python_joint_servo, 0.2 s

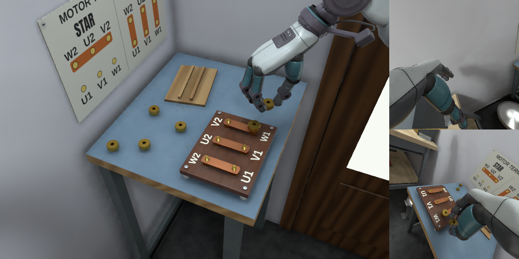R joints 19 46 -1 97 63 -69 -29, 626 -454 93, 1 -1 -100, 84 55 0, 17, tips 21 38 153, 34 76 154, 9 76 154. L joints 61 19 -27 91 23 -95 26, 824 151 330, 0 0 -100, -100 0 0, 119, tips 21 13 152, 30 -130 154, 6 -130 154. Torso joints 554. Base. Camera 518 105 570, 33 -62 -71, -90 -43 -4
right.servo_j([0.333, 0.796, -0.022, 1.692, 1.106, -1.211, -0.501])
right.gripper.move(0.017)
right.move_thumb(0.021, 0.038, 0.153)
right.move_index(0.034, 0.076, 0.154)
right.move_middle(0.009, 0.076, 0.154)
left.servo_j([1.063, 0.333, -0.467, 1.596, 0.402, -1.663, 0.450])
left.gripper.move(0.119)
left.move_thumb(0.021, 0.013, 0.152)
left.move_index(0.030, -0.130, 0.154)
left.move_middle(0.006, -0.130, 0.154)
torso.move(0.554)
base.move(0.000, 0.000, 0.000)

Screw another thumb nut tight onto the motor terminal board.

right.servo_j([0.446, 0.768, -0.133, 1.644, 1.234, -1.310, -0.754])
right.gripper.move(0.002)
right.move_thumb(0.022, 0.051, 0.149)
right.move_index(0.033, 0.069, 0.152)
right.move_middle(0.009, 0.070, 0.152)
left.servo_j([1.065, 0.333, -0.466, 1.599, 0.403, -1.665, 0.451])
